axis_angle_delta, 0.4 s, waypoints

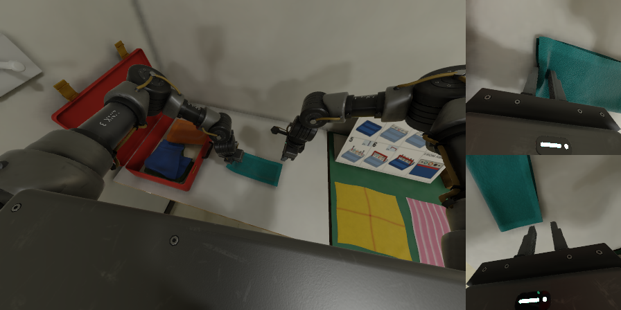R 526 -152 897, 11 3 -99, 98 -17 11, 30. L 510 73 818, 26 -14 -96, -17 -98 9, 22. Base. Head 10 58. Camera 117 12 1499, 52 9 -85, 17 -98 0

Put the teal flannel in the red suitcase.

right position: 0.1 0.0 0.0
left position: -0.1 -0.4 -0.3; rotation: 1.00 0.08 0.03 0.3; gripper: 1.4
base: 0.0 0.0 0.0
